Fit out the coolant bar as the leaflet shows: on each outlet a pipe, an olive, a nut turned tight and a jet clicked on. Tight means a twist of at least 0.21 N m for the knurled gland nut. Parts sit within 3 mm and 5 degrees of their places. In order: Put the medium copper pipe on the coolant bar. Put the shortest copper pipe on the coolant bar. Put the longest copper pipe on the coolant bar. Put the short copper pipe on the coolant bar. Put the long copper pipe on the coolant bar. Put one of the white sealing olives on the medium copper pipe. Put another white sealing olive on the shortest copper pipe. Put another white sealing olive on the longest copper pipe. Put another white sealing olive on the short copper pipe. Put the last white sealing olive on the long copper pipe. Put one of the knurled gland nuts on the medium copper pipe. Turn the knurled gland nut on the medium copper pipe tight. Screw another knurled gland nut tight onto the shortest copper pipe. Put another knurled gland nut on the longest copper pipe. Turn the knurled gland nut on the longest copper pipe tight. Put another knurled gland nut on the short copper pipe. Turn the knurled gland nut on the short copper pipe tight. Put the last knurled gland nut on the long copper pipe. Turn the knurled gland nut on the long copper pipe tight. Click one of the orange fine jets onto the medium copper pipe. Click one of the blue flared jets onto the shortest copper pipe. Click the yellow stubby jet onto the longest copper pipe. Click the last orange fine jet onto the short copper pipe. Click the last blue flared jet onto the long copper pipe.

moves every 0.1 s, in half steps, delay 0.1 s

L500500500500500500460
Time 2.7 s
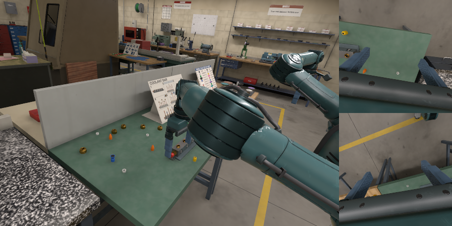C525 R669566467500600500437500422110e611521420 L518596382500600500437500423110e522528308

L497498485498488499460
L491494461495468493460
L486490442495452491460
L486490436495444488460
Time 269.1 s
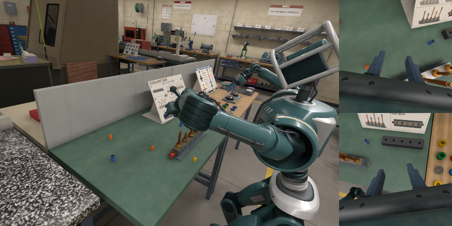C525 R609583548440579514523500597050e708569522 L510605463470575559589500546046e523547358

L451578441497500500500
L457580441497500500500
L461582446
L464584449499502499500
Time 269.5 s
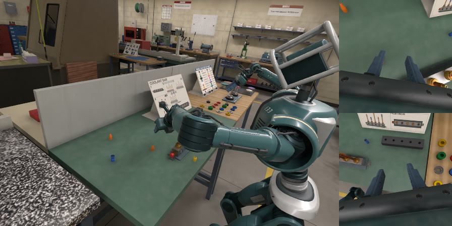C525 R609583548440579514523500597050e708569522 L500622450471576558589500545046e523556348

L472574463e500530483
L483560477e499520496
L493534490
L499512496
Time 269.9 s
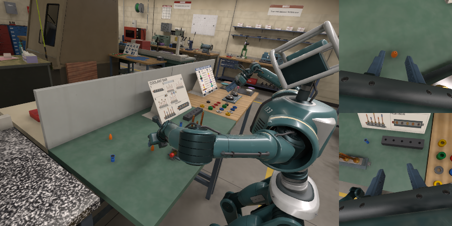C525 R609583548440579514523500597050e708569523 L495636444472577558590500544046e523563343

hold
hold
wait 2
L496518513
L493536524
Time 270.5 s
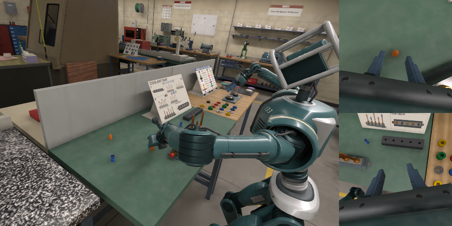C525 R609583548440579514523500597050e708569523 L495636443472576558590500544046e523564343

L491544525
L491536520
L496522510
L497508503
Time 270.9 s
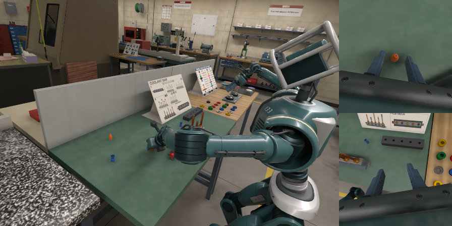C525 R609583548440579514523500597050e708569523 L493644448472577558590500544046e521568350

hold
hold
L500500500499500501460
L500500500499500501460
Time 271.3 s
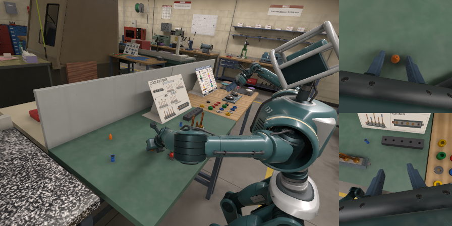C525 R609583548440579514523500597050e708569523 L493645448472576558590500544046e521569350

L501498501500500500460
L500500500500500500464
L500500500
hold
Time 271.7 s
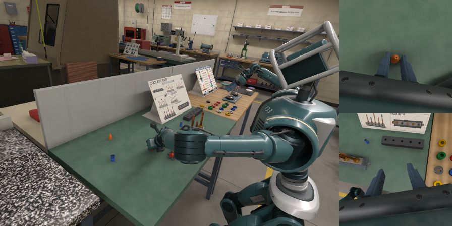C525 R609583548440579514523500597050e708569523 L493645448471577558590500544018e521569350

L500496500
L504472499500502500500
L510444499500506500500e506464486
L523422495500514500500e512450472
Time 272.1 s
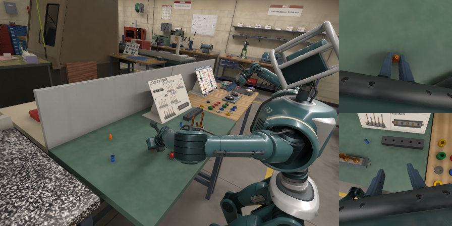C525 R609583548440579514523500597050e708569523 L493643448472577558590500544016e521568350

L533410491500522500500e516452465
L544408488499530499500e519462456
L551410487499534499500e519472456
L560416484501534499500e520480455
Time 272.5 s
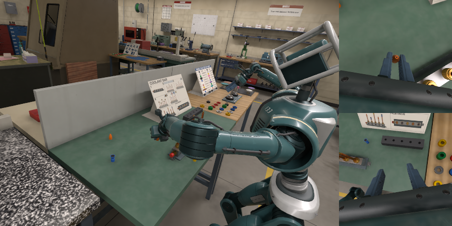C525 R609583548440579514523500597050e708569523 L499625446480577561595501530016e524558343

L567424480501534499500e520490455
L578438477500534500500
L584456474499530499500
L575480477499524499500
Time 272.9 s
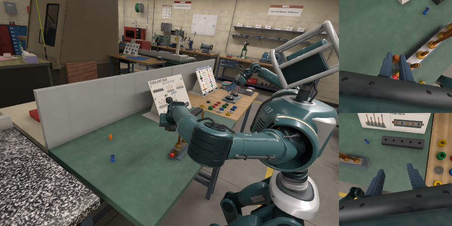C525 R609583548440579514523500597050e708569522 L513609442495576564600501506016e528556333

L560500481500516500500
L534506489500510500500
hold
hold
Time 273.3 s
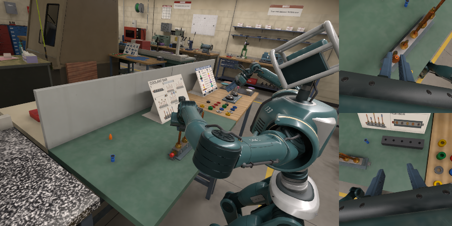C525 R609583548440579514523500597050e708569522 L526607439504576564600501494016e531557328

L500500500
L501500501
L501500513
L501502527
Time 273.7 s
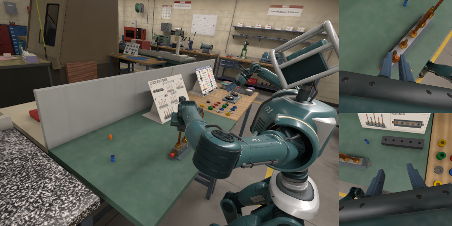C525 R609583548440579514523500597050e708569522 L526607439504577564600500493016e531557328

L500506528
L500508520
L500510508
L500512503
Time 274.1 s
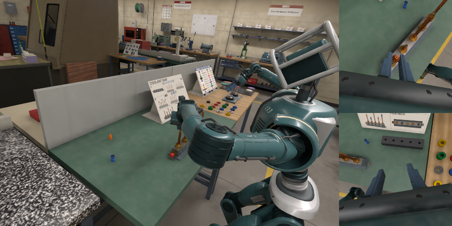C525 R609583548440579514523500597050e708569522 L526608444504577564600500493016e528556333

L500514500
L500514500
L500518500
L501524499e499498504
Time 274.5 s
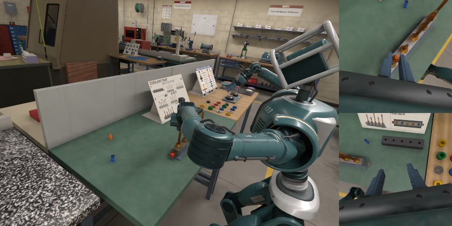C525 R609583548440579514523500597050e708569522 L526610444504576565600501493016e528556334

L500528497
L500528497
L500514500
L500504497
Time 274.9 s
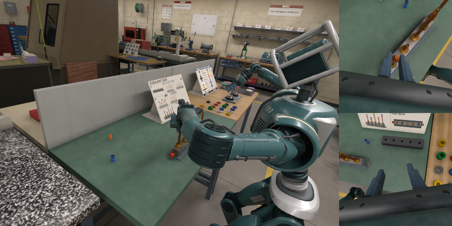C525 R609583548440579514523500597050e709569522 L526612444504575566600501493016e528556334

L501500499
L500500500
hold
hold
R500500500500500500492 L500500500500500500534
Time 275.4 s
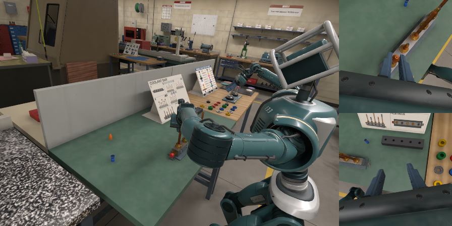C525 R609583548440579514523500597050e708569522 L526612444504577564600500493016e528556334

hold
hold
hold
hold
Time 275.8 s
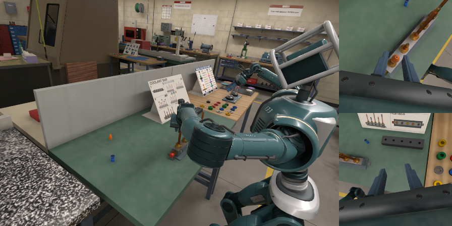C525 R609583548440579514523500597042e708569522 L526612444504577564600500493035e528556334

hold
R496502499 L499496496
R477516491500496500500 L496478476
R452530482500492500500 L492458452500498500500
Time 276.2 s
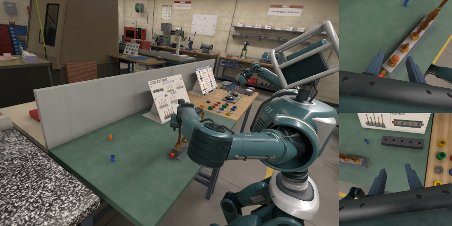C525 R609583548440579514523500597042e708569523 L526611444504577564600500493050e528556334

R431544475500488500500 L480450428500488500500
R421550471500486503500 L467450412499476499500
R417554469500484503500 L457456405499468499500
R417554469500482503500 L452462402497466500500
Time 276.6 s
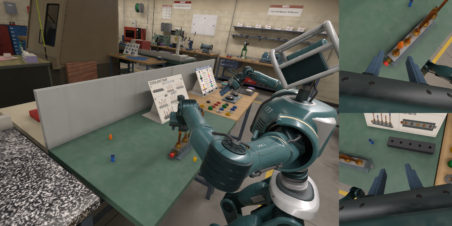C525 R595591543439579510515500599042e700570528 L522602430499577564600500502050e536560320

R416554468501482501500 L449464402497464500500
R416554468501482501500 L449464402497462500500
R416554468499480501500 L449464402499460499500
R417552469499480501500 L448466400497460497500
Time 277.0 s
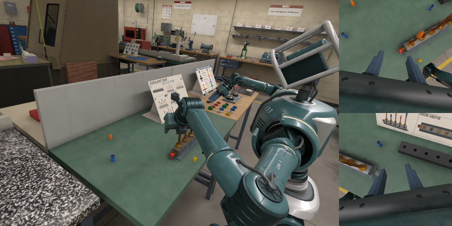C525 R578603536437578502502500600042e686575536 L512593409482577561596500527050e547569307

R417554469500482503500 L449466399497462497500
R417554469501482501500e422526512 L450466403497466500500e526534483
R417554469501482501500 L459470417497472500500
R418552471500482503500 L468476436499480499500
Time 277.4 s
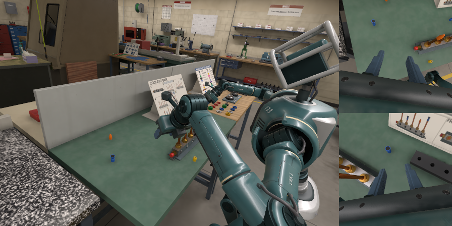C525 R560615529437578492488500599042e669582539 L502586388468578553585500552050e555576301

R423558472500484503500 L481488463
R428558475500486503500
R445556481500488500500 L499500499499498501500
R466550488500492500500
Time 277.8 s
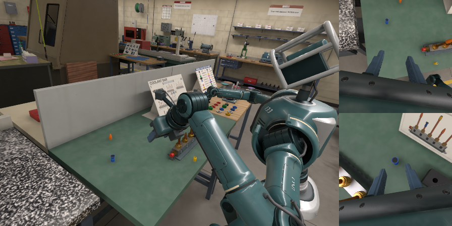C525 R543627523438577484476500597042e652589538 L498583379464579550581500559050e557578300

R486530494
R496510499
hold
hold
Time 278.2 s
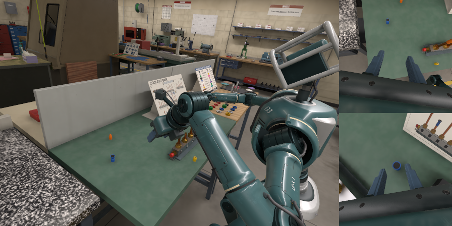C525 R539634521438577482472500596042e647592537 L498583379463579549580500560050e557578300

hold
R490518498
R479538498
R476546495
R480538497
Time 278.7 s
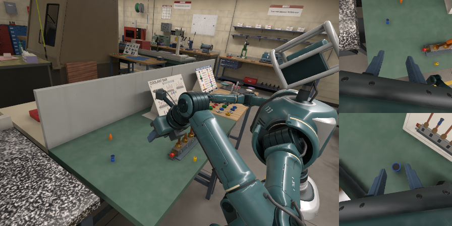C525 R537638521438577482472500596042e645594536 L498583379463579549580500560050e557578300

R489522497
R497508500501500501500
hold
R500500500
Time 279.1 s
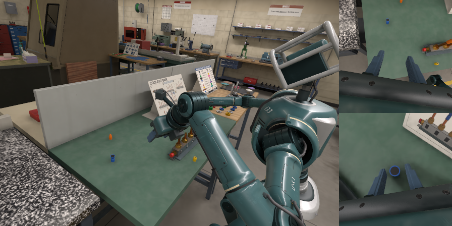C525 R534643520438577482472500596042e643596535 L498583379463579549580500560050e557578300

R499500499500500500460
R500500500500500500460
R500500500500500500464
hold
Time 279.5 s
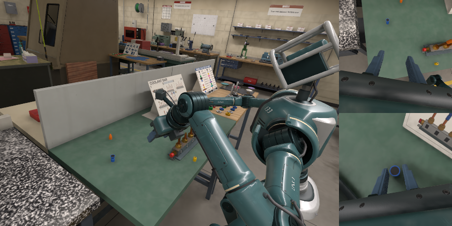C525 R534643520438577482472500596027e643596535 L498583379463579549580500560050e557578300

hold
hold
R500494500
R499466496
R494434489500504500500
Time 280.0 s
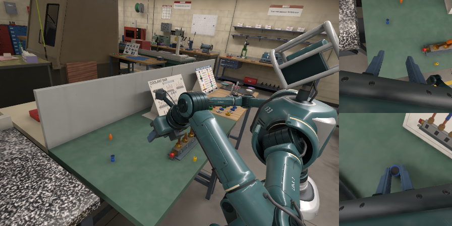C525 R534643520438577482472500596020e643596535 L498583379463579549580500560050e557578300

R489410474500510500500
R486402463500516500500
R484398457500520500500e469454502
R482398453500520500500e463450500
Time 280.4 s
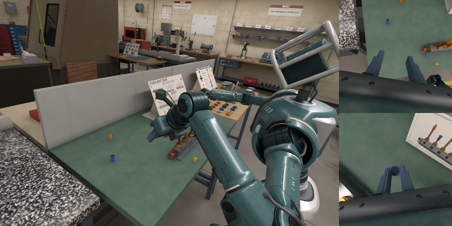C525 R532626516437576487479500598020e640590536 L498583379463579549580500560050e557578300

R485402445500522500500
R489408438500522500500
R497418428500524500500
R502430417500524500500
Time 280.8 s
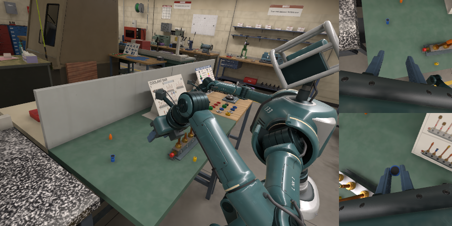C525 R529605504436576497494499600020e632580535 L498583379463579549580500560050e557578300

R511448405500524500500
R518464398499524501500
R525484394497524500500
R530500396499524499500
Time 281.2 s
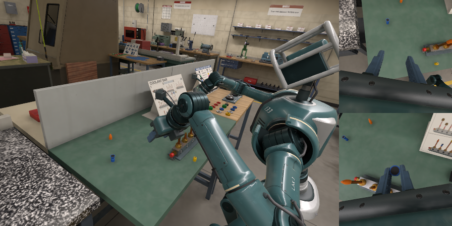C525 R531593485436576508512499599020e619572529 L498583379463579549580500560050e557578300

R530520399500524500500
R530540404500522500500
R524566421499520499500e444514448
R519584442499518499500
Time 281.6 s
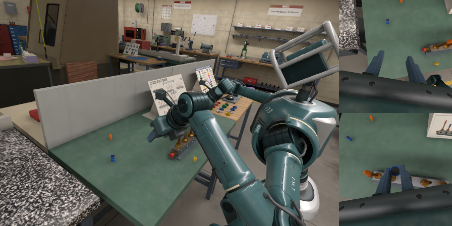C525 R538596463438576519529499596020e605571518 L498583379463579549580500560050e557578300

R510584468497514500500
R506568486499510501500
R501540496500506500500
R501514499
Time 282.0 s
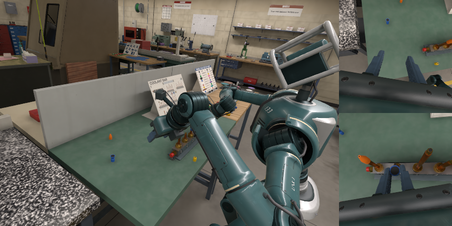C525 R541612455441576525539500592020e599577511 L498583379463579549580500560050e557578300

hold
hold
R489502506
R476504510
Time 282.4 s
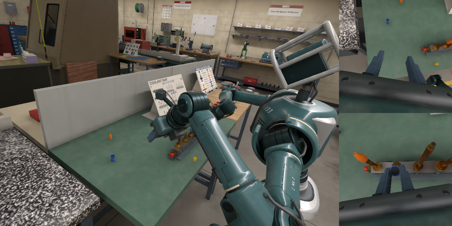C525 R541614455441576526540500592020e599578511 L498583379463579549580500560050e557578300

R470506512
R473506510
R480506508
R487506504
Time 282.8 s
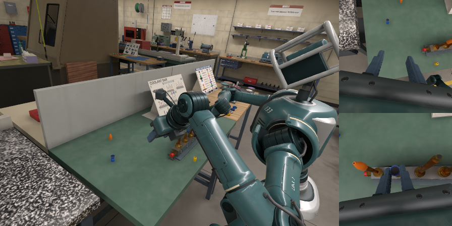C525 R535615457441577526540500592020e599579511 L498583379463579549580500560050e557578300

R494508503
R499512501
R500514500
R501516499
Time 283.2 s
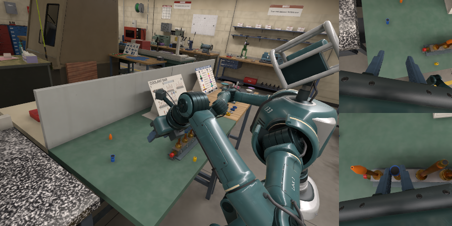C525 R534617458441576526540500592020e599580511 L498583379463579549580500560050e557578300

R501520499
R500526500 L499500501
R501530501
R501528501
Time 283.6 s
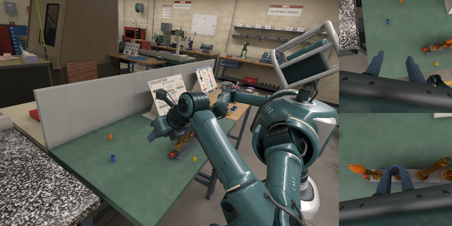C525 R534619457440575526540500592020e599581511 L498583379463579549580500560050e557578300

R501518501
R501508501
R501504501
hold
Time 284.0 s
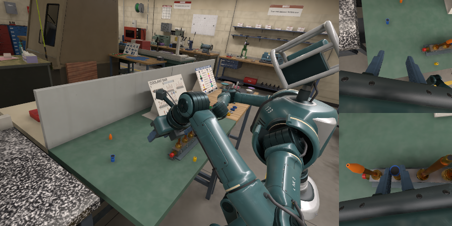C525 R534619457440575526540500592020e599581511 L498583380463579549580500560050e557578300

hold
R500504500
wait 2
R500504500499500499522
hold
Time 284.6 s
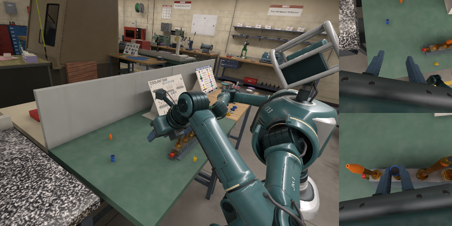C525 R534619458441576526540500592020e599581511 L498583380463579549580500560050e557578300

hold
hold
hold
hold
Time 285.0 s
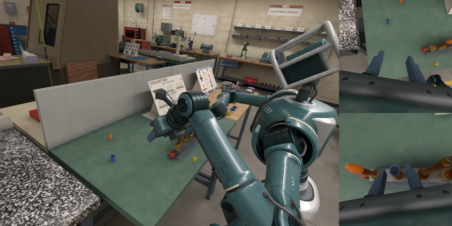C525 R534620458441577526540500592042e599581511 L498583380463579549580500560050e557578300

R511490494
R530474485
R541476471500494500500
R542496457500482497500
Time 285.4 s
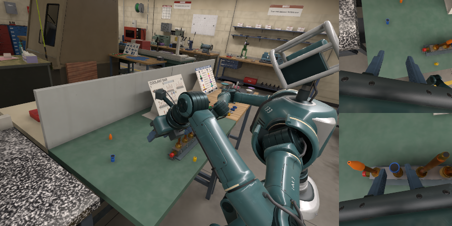C525 R537617456441577526540500592042e599580511 L498583380463579549580500560050e557578300

R536516454499472496500
R527528457499466496500
R519532462499464496500
R516534465499464496500
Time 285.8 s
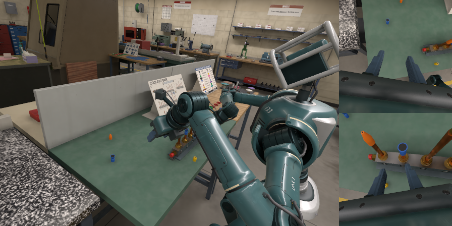C525 R544619447439578514523500597042e599581511 L498583380463579549580500560050e557578300

R517534466500466494500
R517534466500466494500e508508509
R516536468500466494500e508506509
R515538469500466497500
